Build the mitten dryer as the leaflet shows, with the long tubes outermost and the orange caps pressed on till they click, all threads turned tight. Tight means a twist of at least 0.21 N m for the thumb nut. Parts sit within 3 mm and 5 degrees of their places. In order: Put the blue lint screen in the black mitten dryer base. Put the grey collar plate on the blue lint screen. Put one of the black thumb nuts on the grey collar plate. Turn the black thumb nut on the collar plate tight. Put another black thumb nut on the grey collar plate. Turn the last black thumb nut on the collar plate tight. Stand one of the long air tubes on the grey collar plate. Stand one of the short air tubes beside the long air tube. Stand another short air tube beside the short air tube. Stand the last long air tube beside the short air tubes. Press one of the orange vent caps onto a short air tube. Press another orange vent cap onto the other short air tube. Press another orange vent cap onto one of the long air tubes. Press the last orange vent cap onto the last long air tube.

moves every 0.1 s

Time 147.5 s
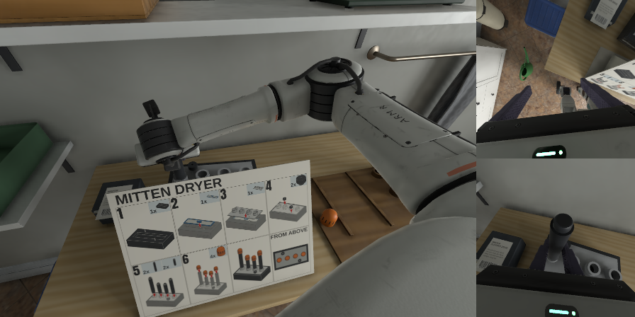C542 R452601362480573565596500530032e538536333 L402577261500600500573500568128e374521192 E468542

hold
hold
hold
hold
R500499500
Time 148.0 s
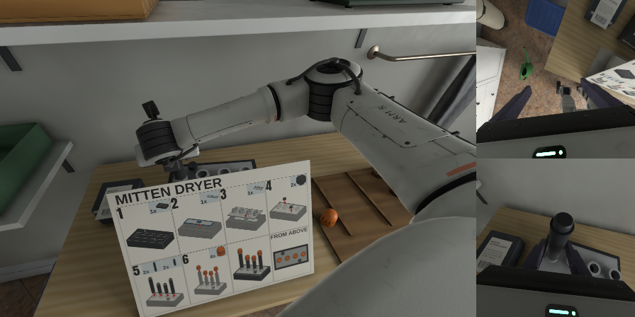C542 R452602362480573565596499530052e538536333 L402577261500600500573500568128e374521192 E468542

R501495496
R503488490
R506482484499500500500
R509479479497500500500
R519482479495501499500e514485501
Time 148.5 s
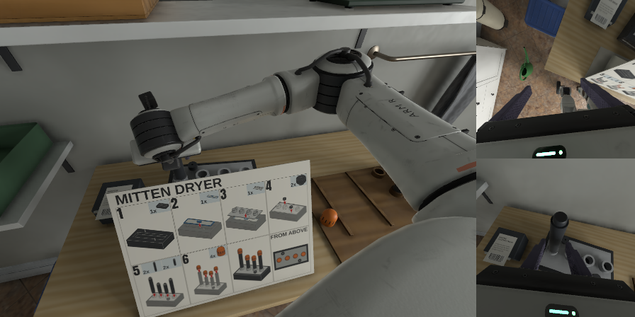C542 R456594354480575563595500530052e540533333 L402577261500600500573500568128e374521192 E468542

R534488485494502498500
R546494492494502497500
R553497499495502498500
R555499503496503499500
R555500504498503499500
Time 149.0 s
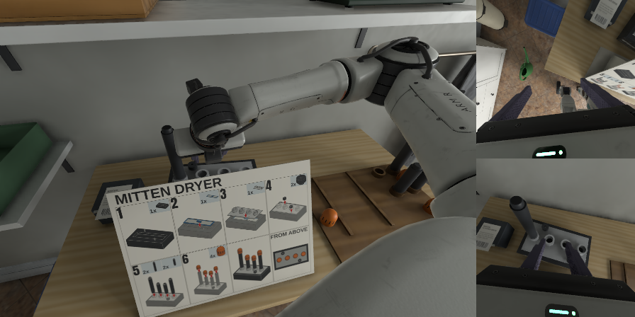C542 R482591352484581557597500526052e562530333 L402577261500600500573500568128e374521192 E468542

R555501505498503499500
R555501506498503499500e555501484
R555500507499503499500
R554501506499503499500
R554501506499503499500
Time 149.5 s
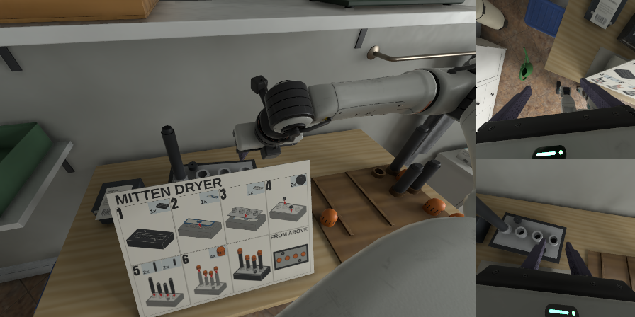C542 R511591355488582556598500521052e592532323 L402577261500600500573500568128e374521192 E468542

R554501506499503499500
R555501506499504499500
R554502506499504500500
R554502506499504500500
R554503505499504499500
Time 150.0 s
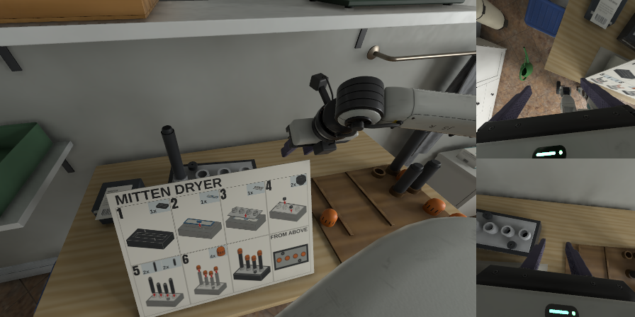C542 R541592358491583555599500515052e617538300 L402577261500600500573500568128e374521192 E468542

R554504503500505499500e526513452
R555504503500506499500e523514452
R555504503500506500500e516512454
R555506502499507500500e512510457
R554507500500507500500e508509458
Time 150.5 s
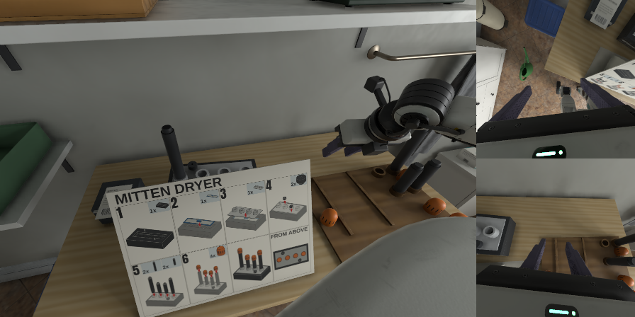C542 R568594359497583555600500505052e628544274 L402576261500600500573500568128e374520192 E468542

R554508499500508499500e506507462
R555510498500509499500e504505464
R554511497500510500500e502505467
R554512495501511500500e500503469
R553514493501511499500e499504471
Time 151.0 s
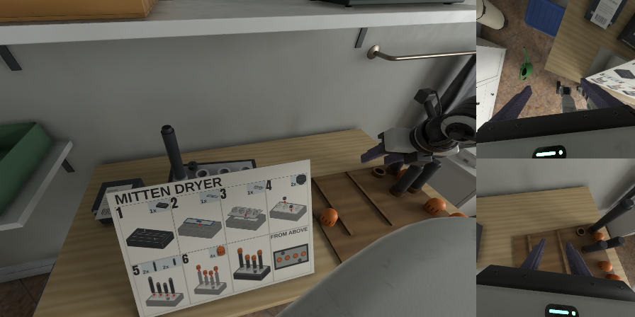C542 R598599358506583555599500488052e629548254 L402577261500600500573500568128e374521192 E468542

R553515492501512499500e498504474
R553515492501513500500e497505479
R552515492501512499500e497505483
R550516493501512499500e497505488
R540517496500510500500
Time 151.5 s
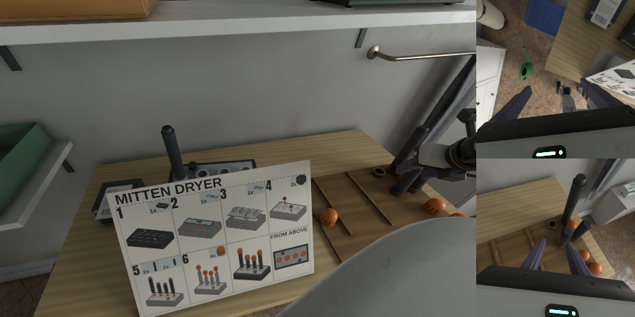C542 R628609353520582553593500465052e628551243 L402577261500600500573500568128e374521192 E468542

R526516502500506500500
R513513506
R505508505
R502504503
hold
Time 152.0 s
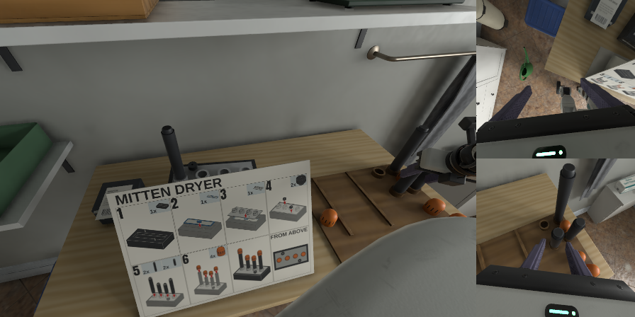C542 R634614355522582553592500462052e628551245 L402577261500600500573500568128e374521192 E468542

hold
hold
R503507505
R506515510
R507519512
R506519512e500507512
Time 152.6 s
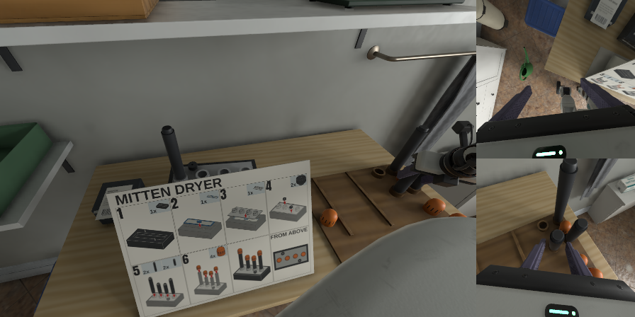C542 R636620358522582553592500462052e628552249 L402577261500600500573500568128e374521192 E468542

R505517511
R504514510
R503509505
hold
hold
